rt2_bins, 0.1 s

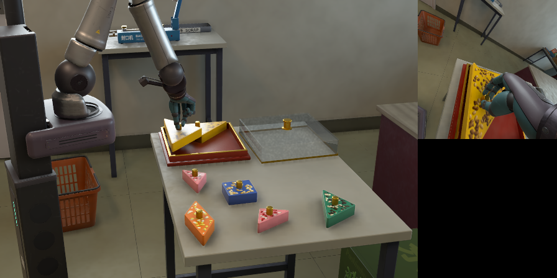R 406 49 92, -2 -3 -100, 66 75 -4, 9, tips 15 37 124, 23 62 123, 4 60 121, -10 40 66, -21 39 60. Base. Camera -332 -1574 792, 43 82 -39, 88 -47 0

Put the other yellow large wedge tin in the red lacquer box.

0 128 128 126 128 128 128 255 128 128 128 128 128 128 128 128 128 128 128 128 128 128 128 128 128 128
